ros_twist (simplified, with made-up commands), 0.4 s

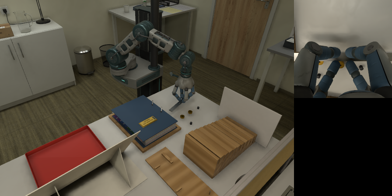R 57 526 827, 0 0 -100, -78 63 0, 23, tips 0 -20 155, 20 0 155, 0 22 155, -22 0 155. Base. Camera 929 1134 1597, -55 -59 -59, -72 69 -1

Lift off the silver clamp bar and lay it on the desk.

twist: {linear: {x: -0.053, y: 0.016, z: -0.090}, angular: {x: 0.01, y: 0.01, z: -0.42}}
gripper: {position: 0.008}
thumb: {thumb_x: 0.000, thumb_y: 0.000, thumb_z: 0.000}
index: {index_x: 0.000, index_y: 0.000, index_z: 0.000}
middle: {middle_x: 0.000, middle_y: 0.000, middle_z: 0.000}
ring: {ring_x: 0.000, ring_y: 0.000, ring_z: 0.000}
cmd_vel: {linear: {x: 0.000, y: 0.000}, angular: {z: 0.000}}
